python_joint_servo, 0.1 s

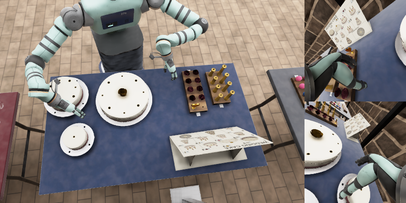R joints 42 65 2 94 118 -103 18, 550 -363 194, -7 11 -99, 81 59 1, 81, tips 13 -10 103, 18 89 104, 3 90 105. L joints 66 61 -50 132 87 -127 137, 488 185 128, 0 -1 -100, -95 -31 0, 54, tips 12 -6 105, 18 -73 105, 4 -73 105. Torso joints 151. Base. Camera 991 -172 1117, -35 19 -92, 37 93 5
right.servo_j([0.733, 1.132, 0.039, 1.634, 2.058, -1.798, 0.310])
right.gripper.move(0.081)
right.move_thumb(0.013, -0.010, 0.103)
right.move_index(0.018, 0.089, 0.104)
right.move_middle(0.003, 0.090, 0.105)
left.servo_j([1.147, 1.066, -0.877, 2.300, 1.513, -2.216, 2.387])
left.gripper.move(0.054)
left.move_thumb(0.012, -0.006, 0.105)
left.move_index(0.018, -0.073, 0.105)
left.move_middle(0.004, -0.073, 0.105)
torso.move(0.151)
base.move(0.000, 0.000, 0.000)

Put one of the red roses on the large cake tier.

right.servo_j([0.734, 1.132, 0.038, 1.634, 2.057, -1.799, 0.311])
left.servo_j([1.035, 1.204, -0.799, 2.313, 1.446, -2.089, 2.271])
left.move_middle(0.004, -0.072, 0.105)
